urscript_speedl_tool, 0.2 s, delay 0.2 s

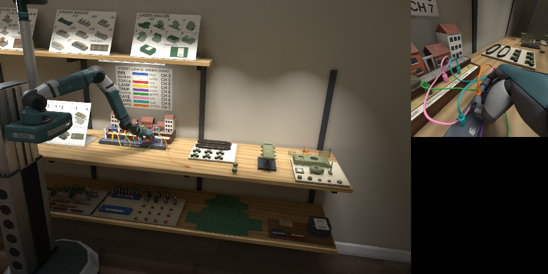R -363 768 1990, -3 79 62, 100 -2 7, 1, tips 18 35 107, 18 57 109, 6 45 63. Base. Camera 822, 1 35 94, 100 -4 0

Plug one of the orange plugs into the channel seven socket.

speedl(in_tool([0.018, 0.031, 0.013, -0.04, -0.01, 0.00]), a=5)
rq_move(255)
set_thumb([0.000, 0.000, 0.000])
set_index([0.000, 0.000, 0.000])
set_middle([0.000, 0.000, 0.000])
set_base([0.000, 0.000, 0.00])
